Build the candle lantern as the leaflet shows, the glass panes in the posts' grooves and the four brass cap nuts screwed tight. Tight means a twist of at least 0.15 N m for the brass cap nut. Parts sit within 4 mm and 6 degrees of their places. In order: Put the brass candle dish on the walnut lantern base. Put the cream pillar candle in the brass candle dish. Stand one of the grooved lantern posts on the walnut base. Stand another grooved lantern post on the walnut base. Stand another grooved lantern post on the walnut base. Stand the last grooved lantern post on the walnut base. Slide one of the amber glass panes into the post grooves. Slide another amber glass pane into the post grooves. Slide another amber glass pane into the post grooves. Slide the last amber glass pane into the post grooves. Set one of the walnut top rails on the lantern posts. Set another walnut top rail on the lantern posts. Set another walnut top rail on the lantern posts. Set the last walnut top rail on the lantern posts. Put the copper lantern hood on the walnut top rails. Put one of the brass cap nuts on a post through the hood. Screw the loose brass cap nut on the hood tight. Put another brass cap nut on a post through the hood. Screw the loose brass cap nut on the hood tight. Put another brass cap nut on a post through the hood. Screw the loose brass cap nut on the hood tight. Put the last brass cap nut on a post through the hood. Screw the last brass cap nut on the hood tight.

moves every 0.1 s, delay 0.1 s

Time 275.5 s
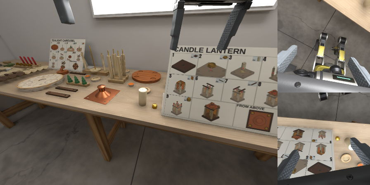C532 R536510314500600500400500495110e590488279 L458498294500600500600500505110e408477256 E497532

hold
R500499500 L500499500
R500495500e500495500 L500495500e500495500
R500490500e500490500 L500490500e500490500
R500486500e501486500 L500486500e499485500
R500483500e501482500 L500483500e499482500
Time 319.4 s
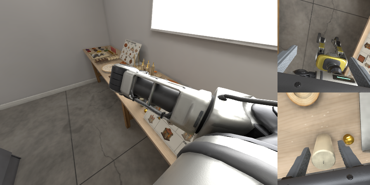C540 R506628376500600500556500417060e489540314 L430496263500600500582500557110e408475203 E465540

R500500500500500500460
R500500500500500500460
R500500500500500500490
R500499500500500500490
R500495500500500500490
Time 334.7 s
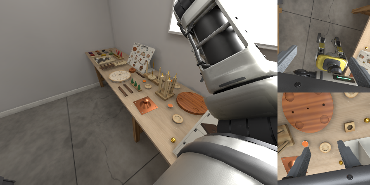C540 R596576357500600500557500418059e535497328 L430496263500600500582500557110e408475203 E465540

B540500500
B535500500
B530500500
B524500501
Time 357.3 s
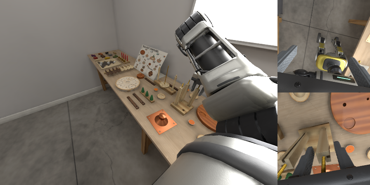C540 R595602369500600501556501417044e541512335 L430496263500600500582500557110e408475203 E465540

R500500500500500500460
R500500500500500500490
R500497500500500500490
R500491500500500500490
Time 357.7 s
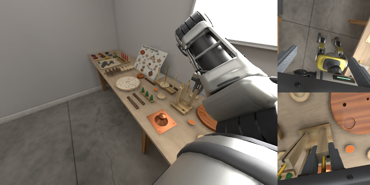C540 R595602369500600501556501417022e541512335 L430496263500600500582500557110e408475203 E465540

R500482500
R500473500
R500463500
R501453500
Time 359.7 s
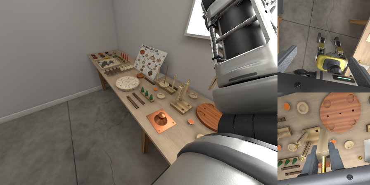C540 R610555365500600500557500418022e551493325 L430496263500600500582500557110e409475202 E465540

B472500499
B466500499
B461500500
B456500500
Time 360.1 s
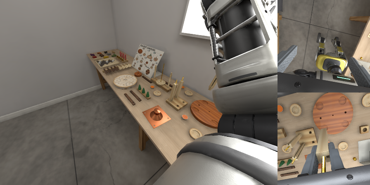C540 R610555365500600500557500418022e551493324 L430496263500600500582500557110e409475201 E465540

B452500499
B448500499
B444500499
B440500499
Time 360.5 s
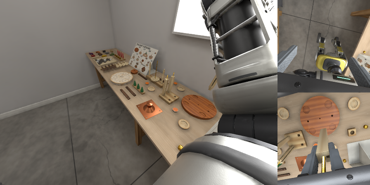C540 R610555365500600500557500418022e552493323 L430496263500600500582500557110e410475201 E465540

B436500499
B433500499
B431500499
B430500498
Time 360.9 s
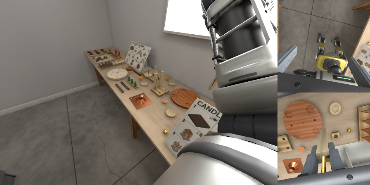C540 R610555365500600500557500418022e552493323 L430496263500600500582500557110e410475200 E465540

B428500498
B427500499
B426500499
B426500499
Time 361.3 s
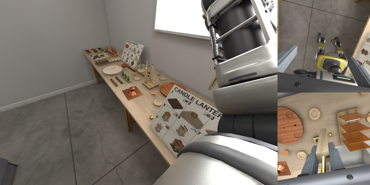C540 R610555365500600500557500418022e552493323 L430496263500600500582500557110e410475200 E465540

B426501499
B427501499
B428500498
B430500498
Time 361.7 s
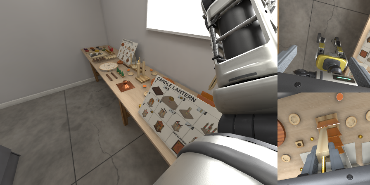C540 R610555365500600500557500418022e552493323 L430496263500600500582500557110e410475201 E465540

B432500499
B434500499
B437500499
B441500499
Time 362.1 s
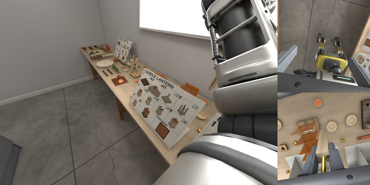C540 R610555365500600500557500418022e552493323 L430496263500600500582500557110e410475201 E465540

B445500499
B449500499
B453500499
B458500499
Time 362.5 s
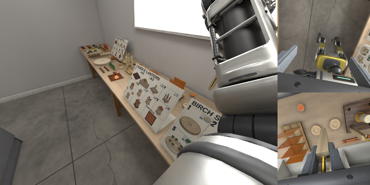C540 R610555365500600500557500418022e551493324 L430496263500600500582500557110e409475202 E465540

B463500500
B468500500
B473500500
B479500499
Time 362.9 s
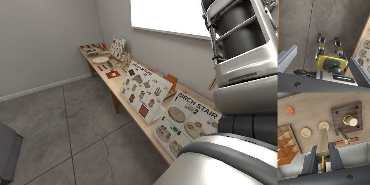C540 R610555365500600500557500418022e551493325 L430496263500600500582500557110e408475202 E465540

B485500499
B491500500
hold
hold
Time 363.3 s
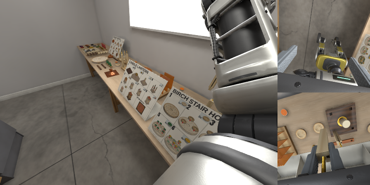C540 R610555365500600500557500418022e550493326 L430496263500600500582500557110e408475204 E465540

hold
hold
hold
R513502495
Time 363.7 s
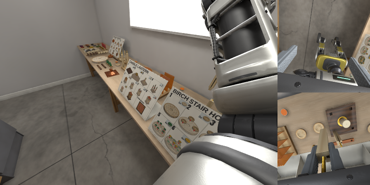C540 R610555365500600500557500418022e550493326 L430496263500600500582500557110e408475203 E465540

R526507491
R532521489
R530535490
R522546492500499500500
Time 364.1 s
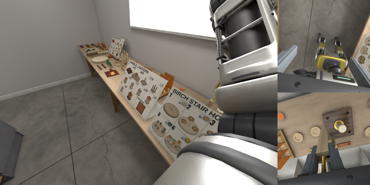C540 R621561361500600500557500418022e560497327 L430496263500600500582500557110e408475204 E465540

R514551495
R508552497
R504549499
R502540499
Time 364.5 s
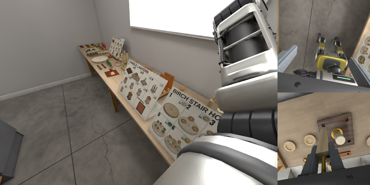C540 R626583359499600500558500418022e565507330 L430496263500600500582500557110e408475203 E465540

R501529499
R499515500
R499505500
hold
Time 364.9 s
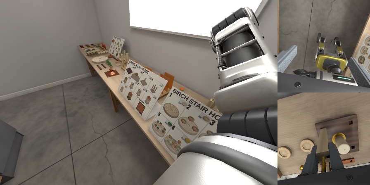C540 R627594359500600500558500418022e567510331 L430496263500600500582500557110e408475203 E465540

hold
hold
R500501501500499499500
R499502502
R498502502
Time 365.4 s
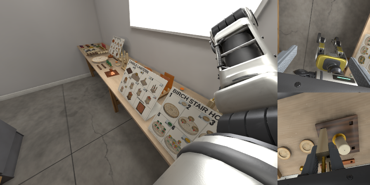C540 R626594359500600500558500419022e566511331 L430496263500600500582500557110e408475203 E465540

R499502502
R499504502
R500505501
R500505500
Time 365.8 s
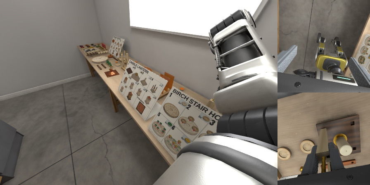C540 R626596360500600500558500419022e566512331 L430496263500600500582500557110e408475203 E465540

R500505499
R500505500
R500504500
R500504500
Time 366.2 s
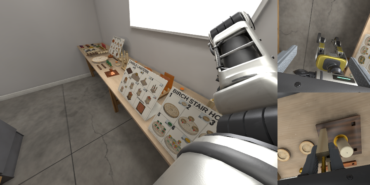C540 R626598360500600500558500419022e567513332 L430496263500600500582500557110e408475203 E465540

R500505500
R500505500
R500505500
R500505500
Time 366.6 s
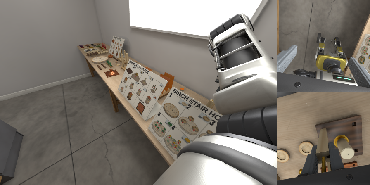C540 R626600360500600500558500419022e567514332 L430496263500600500582500557110e408475203 E465540

R500504500
R500502500
hold
hold
R500501500500500501522
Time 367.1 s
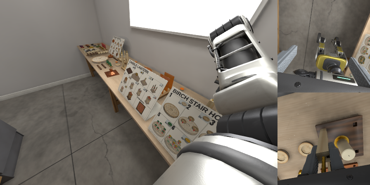C540 R626601360500600500558500419022e567514332 L430496263500600500582500557110e408475203 E465540

hold
hold
hold
R500492500
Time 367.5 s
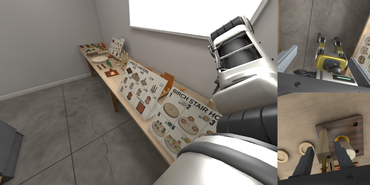C540 R626601360500600500558500419044e568515332 L430496263500600500582500557110e408475203 E465540

R500479500
R500465500
R500454500
R492454502
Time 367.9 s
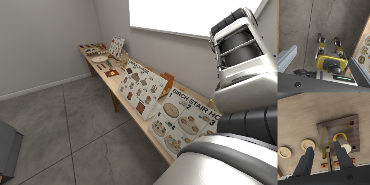C540 R626587360500600500558500419044e565508330 L430496263500600500582500557110e408475203 E465540

R480461506
R469474509e472481498
R463489511e470486499
R469498509
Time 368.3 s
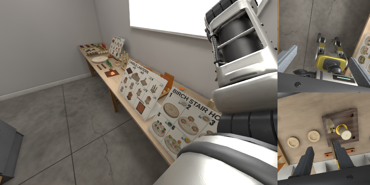C540 R614576364500600500558500419044e554500330 L430496263500600500582500557110e408475204 E465540

R485501504
hold
hold
hold
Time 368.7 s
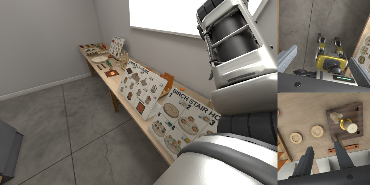C540 R610576365500600500558500419044e551500330 L430496263500600500582500557110e408475203 E465540

B502500500
B505500500
B510500500
B516500500
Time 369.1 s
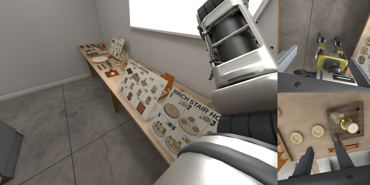C540 R610576365500600500558500419044e551500330 L430496263500600500582500557110e407475204 E465540

B522500500
B527500501
B531500501
B536500500
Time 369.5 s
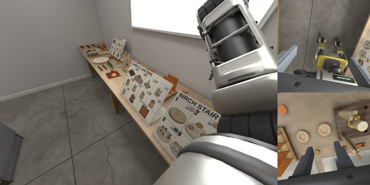C540 R610576365500600500558500419044e551500330 L430496263500600500582500557110e408475203 E465540

B541500500
B545500500
B549500501
B554500501
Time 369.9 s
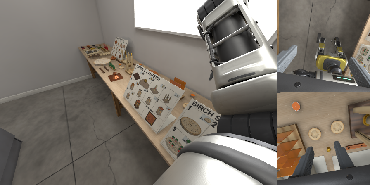C540 R610576365500600500558500419044e551500330 L430496263500600500582500557110e408475203 E465540

B558500501
B561500500
B563500500
B566500501
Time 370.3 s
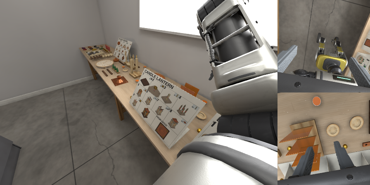C540 R610576365500600500558500419044e551500330 L430496263500600500582500557110e408475203 E465540

B569500501
B571500501
B572500501
B573500501
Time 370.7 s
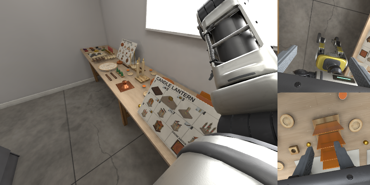C540 R610576365500600500558500419044e551500330 L430496263500600500582500557110e408475203 E465540

B574500501
B575500501
B575500501
B575500500
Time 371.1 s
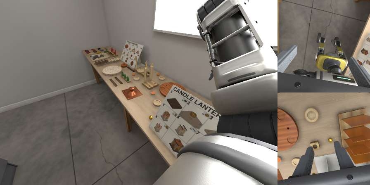C540 R610576365500600500558500419044e551500330 L430496263500600500582500557110e408475203 E465540

B574500500
B572500501
B570500501
B569500501
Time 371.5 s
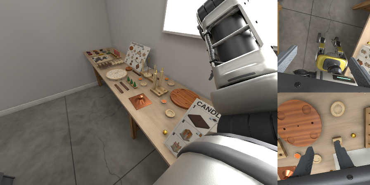C540 R610576365500600500558500419044e551500330 L430496263500600500582500557110e408475203 E465540

B567500501
B564500501
B561500500
B558500500
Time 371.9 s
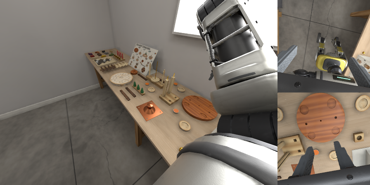C540 R610576365500600500558500419044e551500330 L430496263500600500582500557110e408475203 E465540

B554501501
B550501501
B545500501
B541499500
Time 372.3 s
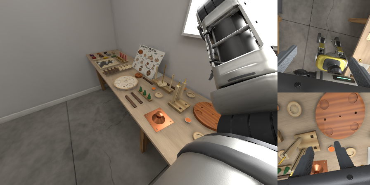C540 R611576364500600500558500419044e552500330 L430496263500600500582500557110e408475203 E465540

R501500500 B537500500
B532500500
B527500501
B522500501
